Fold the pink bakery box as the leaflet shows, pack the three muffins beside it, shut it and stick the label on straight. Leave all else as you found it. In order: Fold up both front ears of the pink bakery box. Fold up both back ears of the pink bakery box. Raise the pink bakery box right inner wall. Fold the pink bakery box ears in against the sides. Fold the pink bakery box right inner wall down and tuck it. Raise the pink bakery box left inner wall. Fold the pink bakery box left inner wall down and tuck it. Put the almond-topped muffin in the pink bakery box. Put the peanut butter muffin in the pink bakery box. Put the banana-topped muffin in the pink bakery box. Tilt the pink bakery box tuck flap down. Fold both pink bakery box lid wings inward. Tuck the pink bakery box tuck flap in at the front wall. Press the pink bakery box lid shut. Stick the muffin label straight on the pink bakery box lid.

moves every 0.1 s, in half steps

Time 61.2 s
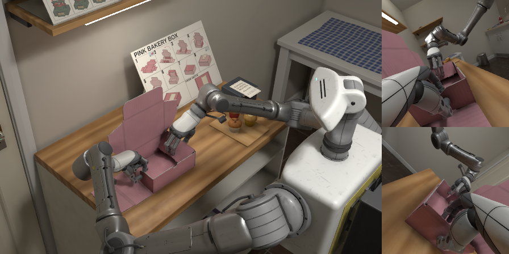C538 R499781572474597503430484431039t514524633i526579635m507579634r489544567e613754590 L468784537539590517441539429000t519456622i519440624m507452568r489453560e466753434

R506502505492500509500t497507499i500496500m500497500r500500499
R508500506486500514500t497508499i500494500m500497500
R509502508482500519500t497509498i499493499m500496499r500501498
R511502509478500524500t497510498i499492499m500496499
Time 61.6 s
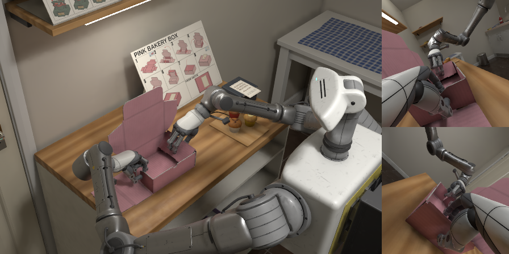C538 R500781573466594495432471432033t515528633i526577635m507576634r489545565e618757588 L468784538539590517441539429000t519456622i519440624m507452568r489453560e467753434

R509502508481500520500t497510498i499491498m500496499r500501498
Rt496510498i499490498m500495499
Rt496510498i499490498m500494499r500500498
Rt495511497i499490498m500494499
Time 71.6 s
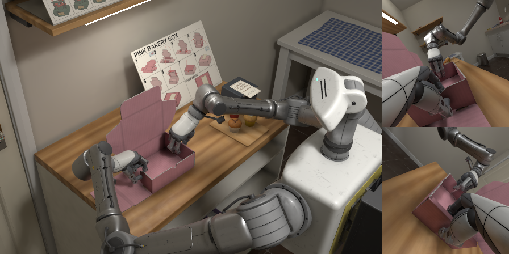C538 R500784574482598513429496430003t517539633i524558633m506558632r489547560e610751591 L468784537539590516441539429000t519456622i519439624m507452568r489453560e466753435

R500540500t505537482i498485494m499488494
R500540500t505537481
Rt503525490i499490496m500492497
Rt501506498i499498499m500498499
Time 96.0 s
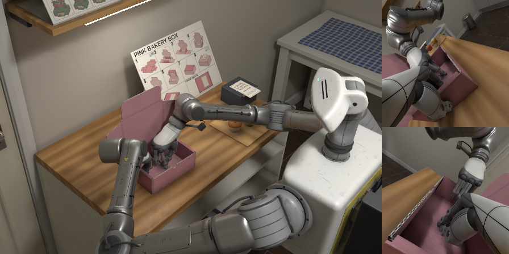C538 R487789560495600495426493433000t518546630i527555636m507553634r489544566e592752584 L465784539487598517428503430009t517461633i524435633m508436633r489453560e464749431

L499532502t503467484i499513495
L499534502t504466483m498513494
Lt503470486i499510496m498511495
Lt501487495i499504498m499504498r500500501
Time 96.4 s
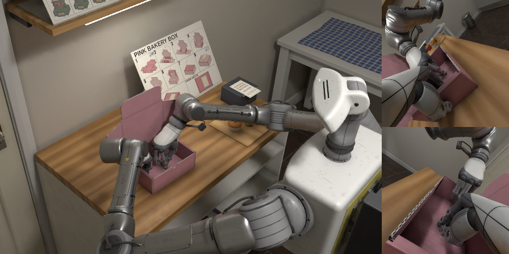C538 R487789560495600495426493433000t518546630i527555636m507553634r489544566e592752584 L465785539486597517428502430009t517461633i525436633m507437633r488453559e464749431

Lt500501500i499500500m501500500
Li499499500m501499500r500500501
Li500498500r500500501
Lt500498499i500498500m500498500
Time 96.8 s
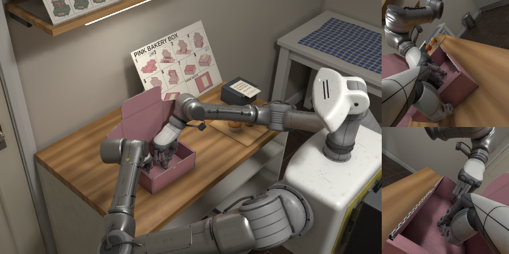C538 R488789560495600495426493433000t518546630i527556636m507553634r489544566e592752584 L466785540486597518428503430015t516466634i524434633m508435633r488453557e464750431

Lt500499499i500497500m500497500r500500502
Lt500500499i500496500m500496500r500499503
Lm500496500
Lr500499504
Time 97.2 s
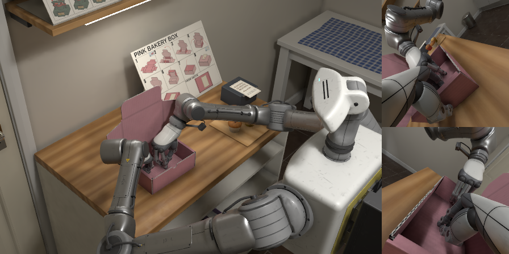C538 R488789560495600495426493433000t518546630i527556636m507553634r489544566e592752584 L466785540486597518428503430021t516467633i524430633m508430633r488454557e464750431

L497526497t500501501i501492502m499496502r501501509
L497514497t500498500i501496502m499499502r501503514
L497498497t501490498i500501501m499503500r501502511
Ri501504501 L497488497t501482494i499509498m499509497r500501505
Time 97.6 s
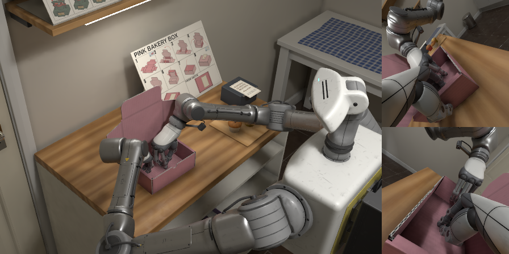C538 R487789560495600495426493433000t518546630i527555636m507553634r489544566e592752584 L466784540487597518429503430020t516465633i525427635m507429635r489456566e464749431

L497484500t501485496i499507498r500499499
L499486502t500490497i500504499m500506498
L502488501t499496499i501498501m500501500r500499497
Lt499499500m500499501r500499497
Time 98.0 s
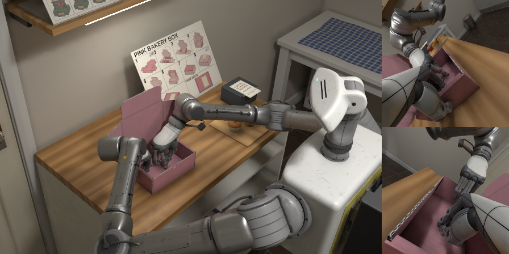C538 R487789560495600495426493433000t518546630i527555636m507553634r489544566e592752584 L465782539488598517429503430014t517462633i525431634m507432634r489455563e463748431

Lt498501500i501497501m500498501
Lt498502501i500497501
Lt499500500i500499500m500501500r500500502
Lt499499500r500501503
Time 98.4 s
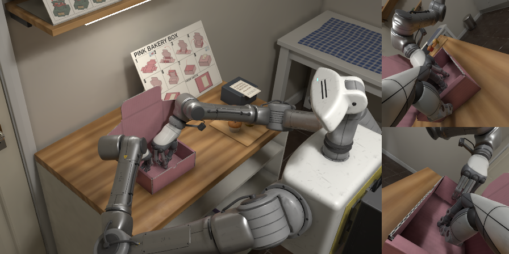C538 R487789560495600495426493433000t518546630i527555636m507553634r489544566e592752584 L465781540488598517429503430020t516465634i525428635m507430635r489454563e463748431

Lt499499500m500501500r500501503
L502504501499500502500t499500500
L508514506491500508500r500500499
L515522510486502514500r500499498
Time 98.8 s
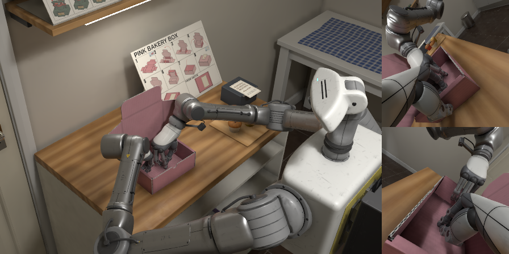C538 R487789560495600495426493433000t518546630i527555636m507553634r489544566e592752584 L466783540484598513429498430022t516467634i525428635m507430635r489455564e463747433

hold
L504506501499500502500t500499500i500499501m500499500r500502508
L497502497504500495500t500499500i500502501
L495500496506500492500i500503501
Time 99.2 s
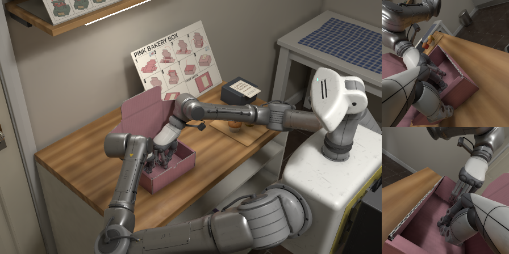C538 R487789560495600495426493433000t518546630i527555636m507553634r489544566e592752584 L467784540483598513428497431025t515470635i525427636m507429635r489457569e463747434

L494500495508500491500t500497499i500501500
L491502495508500491500t502484496i499507498m500507498r500499500
L491504495t503470489i498514495m499513495r500500497
Lt505459481i497521492m499519491r500500497
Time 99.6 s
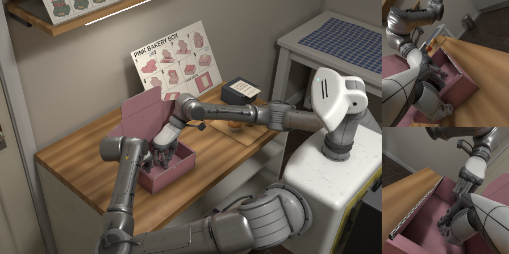C538 R487789560495600495426493433000t518546630i528556636m507553634r489544566e592752584 L466783540487598517428502431017t516466634i525432635m507433634r489455569e463748431

Lt504463482i498515494m499514493r500499497
Lt504465483i499512496m500511495r500499497
Lt503466483i499511496r500499498
Lt503467483r500499498
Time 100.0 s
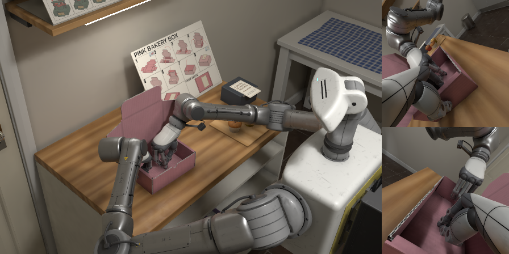C538 R487789560495600495426493433000t518546630i527555636m507553634r489544566e592752584 L465784539487598517428502431007t517460632i525437633m507437632r489453564e463748431

Ri501504501 Lt503468484m499511495r500500498
Lt502468484r500500498
Rt500501500 Lt502468485
L503502503501500498500t502468485r500500498
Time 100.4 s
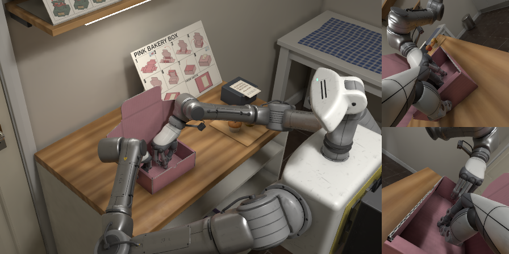C538 R487789560495600495426493433000t518546630i527555636m507553634r489544566e592752584 L465784539487598517428503431006t517459632i525437633m507437633r489453562e463748431

L502502504t502469485
L502508504t502469484
L502518504t501469484
L502528504t501469485m498512495
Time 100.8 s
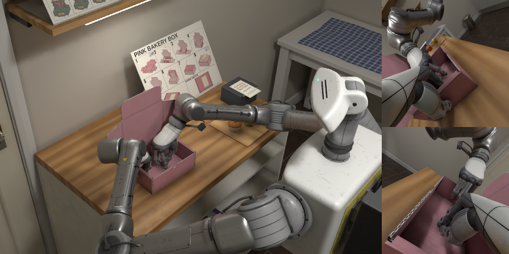C538 R487789560495600495426493433000t518546630i527555636m507553634r489544566e592752584 L465784539488598518428503431005t517459632i525437633m507438632r489453560e463749431

L502538504t503469484
L502542504t503469484i498511496m499511495r500501500
Lt503472487i499509496m500509495
Lt501486495i500503499m500504498
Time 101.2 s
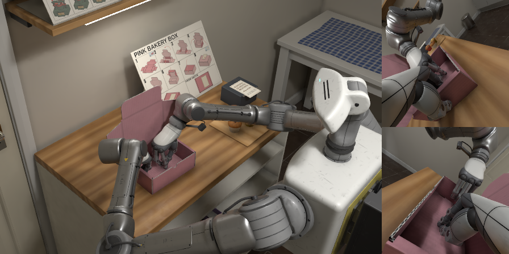C538 R487789560495600496426493433000t518546630i527555636m507553634r489544566e592752584 L465784539486597518428502431003t517459632i524440632m507440632r489453560e464749431

Lt500500501i500499500m499499500r500500501
Lt500501500i500498500r500500501
Ri502504501 L502538501m500498500
Li500498501m500498501r500500501
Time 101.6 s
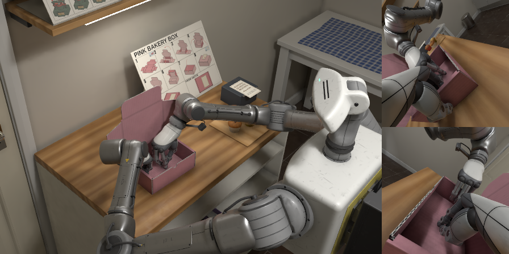C538 R487789560495600495426493433000t518546630i528556636m507553634r489544566e592752584 L465786540486597519428503431011t516465633i525438632m506438632r489453558e464750431

Ri501504501 Lt501497499i500497501m500497501
Lt500499499i500496501m500496501
Li500498500m500497500r500499502
Lt501497499r500499503
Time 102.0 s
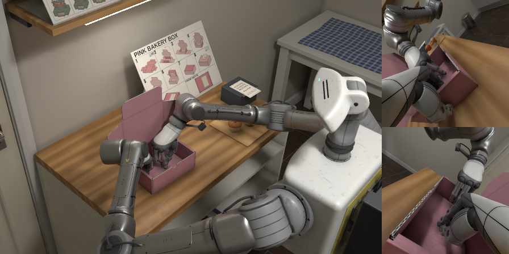C538 R488789560495600495426493433000t518547630i527556636m507553634r489544566e592752584 L466786540486597519428503431016t516466633i525435633m506434633r489453557e464750431

Lt501496499i500502500
Lt501496498i500502500r500499504
hold
Ri501503501 L498514496t501495498r500498505
L498496496
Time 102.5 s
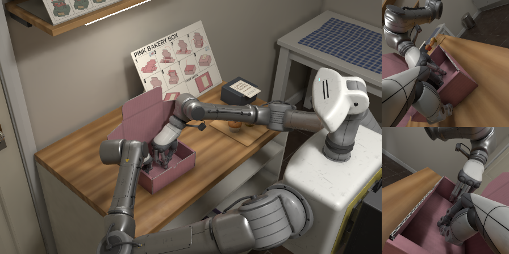C538 R487789560495600495426493433000t518547630i527556636m507553634r489544566e592752584 L465786540486597518428503431014t516465632i525436633m506434632r489453559e464750431

L498484499r500498505
L499474502r500499504
L500478500r500500499
L500490500r500501497
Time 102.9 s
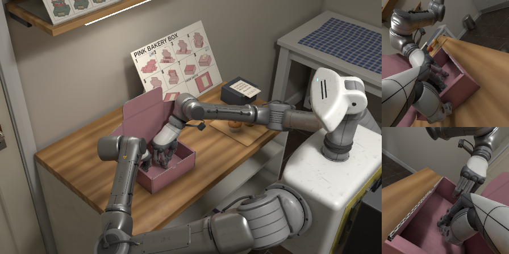C538 R487789560495600495426493433000t518547630i528556636m507553634r489544566e592752584 L465782539488598517428503431012t517463631i525436633m506434632r489451564e463748431

Lt501497500
Lt501497499
Ri500503500 L502500501
hold
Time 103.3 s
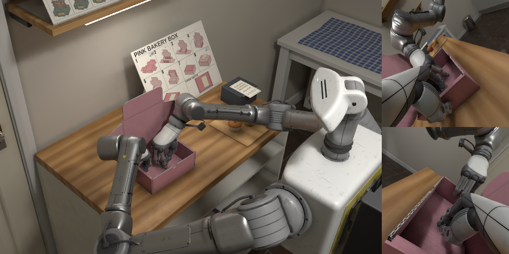C538 R487789560495600495426493433000t518547630i528556636m507553634r489544566e592752584 L465781539488598517428503431011t517462631i525436633m506434632r489452560e463747431

R505508504t500499501i502505501m500501500 L502486501
R506458505t497486503i503514503m501514503r500500502 L500444500
R509402502503506500500t494467503i503530504m502532503r500499504 L500414497t500502501i500496501m500496501r500502502
R518368500502522501500t493459501i499533501m500534501r500499505 L502426488t499507503i501493502m501494502r500502505
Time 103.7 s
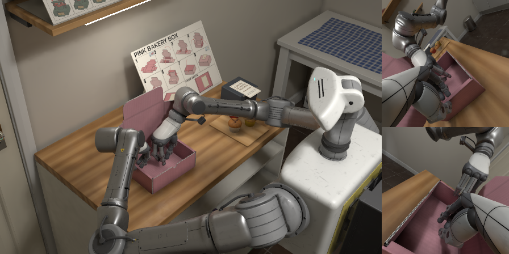C538 R488780561496600496425494434020t516534633i531571639m508568637r489544567e593748587 L464772540488598517428504431011t517461631i525436633m506433633r489453561e460743431

R539376506502538501500i497525499 L501452480498498499500t498509503i501492501m501494502r500501505
R575414525500548500500i497515498m499516498r500500502 L495468478499492494500t499508502i501494501r500501506
R603452548499552502500t499496500i498508498 L492476478500484487500m500498501r500501505e495490475
R614482566499554502500i499503498 L490478477500472477500r500502504
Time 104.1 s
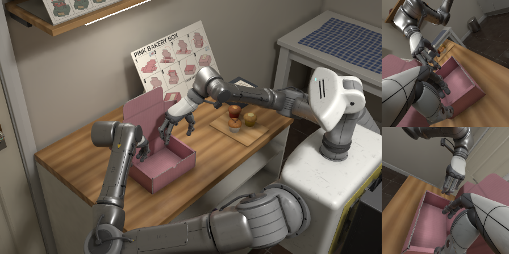C538 R502760567494600498408494462077t511504632i527598638m507595635r489544571e608744594 L463763535492598517433507426027t515471634i526427635m507428635r489455568e459739427

R612494575500556500500i499499499e619518509 L491480472500462469500r501502503
R608500580500554500500i499498499 L488484467501458464500m500499500
R607504581500554500500 L486486466501458464500
R607506584498556499500 L484486466499456466500
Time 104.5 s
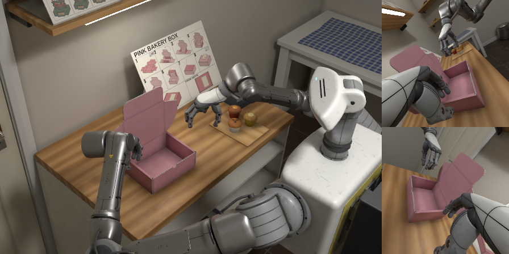C538 R525759584492600501400492503076t511504633i526597636m507597635r489544571e634746595 L461759529511598518461521410029t515472634i526427635m507426635r490457571e460741416

R606508586498554499500t500501501i499500499 L482486468501456467500
R604510587500554500500 L481486469501458467500
R600516586501556498500 L480486471501458467500
R590534586501556498500 L475486474501458467500
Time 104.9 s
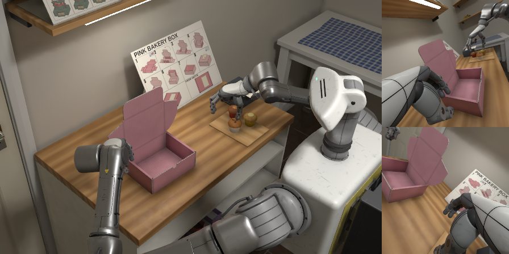C538 R544761600491600502408491537076t511505634i525597635m507597635r489544571e656746591 L459756523527593523493526404029t515472634i526427635m507426635r490457571e462743405

R570544575501548498500 L472488475502458466500
R538528541501526498500 L472488477501458464500
R513510513 L471488479499458466500
L470488480501458467500
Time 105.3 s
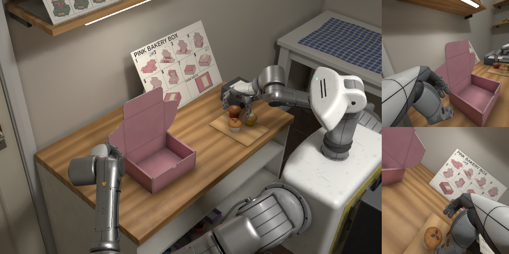C538 R556767613493600504421492561075t511505634i525597635m507597635r489544571e663748588 L452753518542583537535522409029t515472634i526427635m507426635r490457571e465745397

R503500500501502498500 L470488480501458467500
L471486482501458467500
L473488483499458466500
R501500498 L471488482499456466500
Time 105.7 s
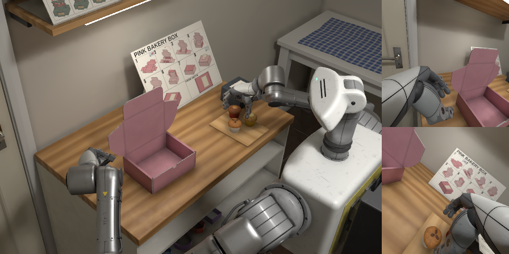C538 R556767613493600505422492562075t511505634i525597635m507597635r489544571e663748588 L445750515548571552566509426029t515472634i526427635m507426635r490457571e468748391

L477490484501462470500i500499500
L488494490501478483500
hold
hold
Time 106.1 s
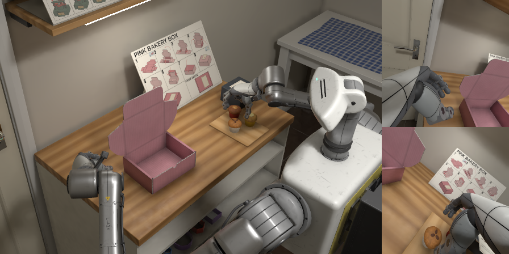C538 R556767613493600505422492562075t511505634i525597635m507597635r489544571e663748588 L442748513547564561579500439029t515472634i526426635m507426635r490457571e470750390

hold
hold
L503498497
L504498495
hold
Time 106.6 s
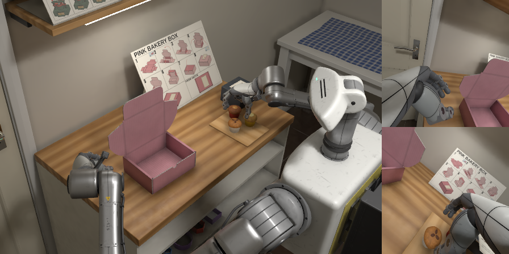C538 R556767613493600505422492562075t511505634i525597635m507597635r489544571e663748588 L442748513547564560579500439029t515472634i526426635m507426635r490457571e470750389

hold
R501532498i500499500m500499500
R500564500502500501500t501503500i500496500m500496500
R502570501t500503500i500498500m500498500
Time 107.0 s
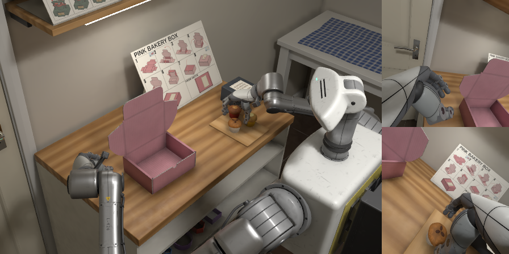C538 R555776613493600505422491561072t511507634i525594635m507595635r489544571e664752585 L442748513547564560579500439029t515472634i526426635m507426635r490457571e470750389

R503558500t500508500i500496500m499496500r500500497
R503534497t500501500i500499500m500498500r501500500
Rt500502500i500498500m500498500r500500501
R501498498t500498500i501500500
Rt500501500i501498500m500498500
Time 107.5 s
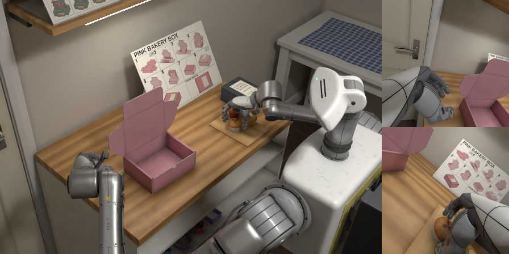C538 R556782613493600505422491561066t512510634i526592635m507592635r489544571e664756582 L442748513547564560579500439029t515472634i526426635m507426635r490457571e470750389

Rt501504500i500495500m500495500
Ri500494500m500495500
Rt501504500i500495500m500495500
Rt501504500i500495500m500495500
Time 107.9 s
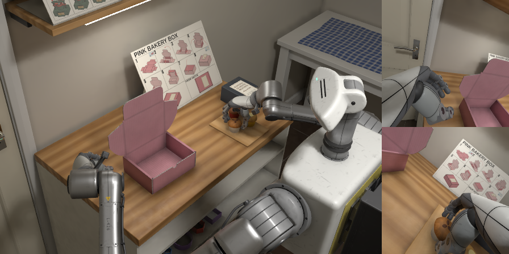C538 R556782613493600505422491561056t513514634i526586635m507587635r489544572e664756582 L442748513547564560579500439029t515472634i526426635m507426635r490457571e470750389

Rt501504500i500495500m500495500
Rt501504500i500495500m500495500
Rt500499500i500495500m500499500
Rt500501500i499500500m500499500
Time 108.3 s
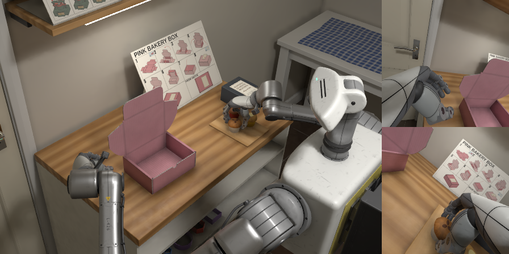C538 R556782613493600506422491561051t513515634i526581635m507583636r489544572e664756582 L442748513547564560579500439029t515472634i526426635m507426635r490457571e470750389

Rt500507499i500499500m500498499r500500498
Rt501511499i500498500m500496499r500500497
Rt501509499r500500497
Rt500509499i499495499m500494499r500500497
Rt500508499i499494499r500500497
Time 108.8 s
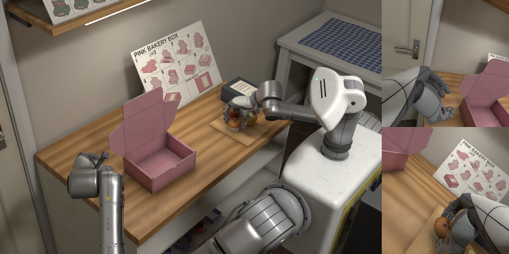C538 R556782613493600505422491561048t513518634i526582635m507582635r489544568e664756582 L442748513547564560579500439029t515472634i526426635m507426635r490457571e470750389

Rt500508499r500500497
Rt500509499i500496500r500501497
Rt500509499r500501497
R501496498t500509499r500501497
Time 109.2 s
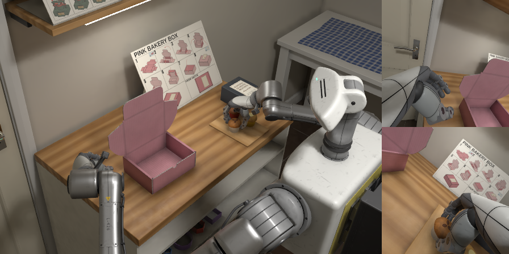C538 R556782613493600505422491561046t513519634i526580635m507581635r489545564e664756582 L442748513547564560579500439029t515472634i526426635m507426635r490457571e470750389

R501484498t500508499r500501497
R501466498t500508499
R498428490t500509499i500495499m499495499r500501498
R489400478t500509499r500501499
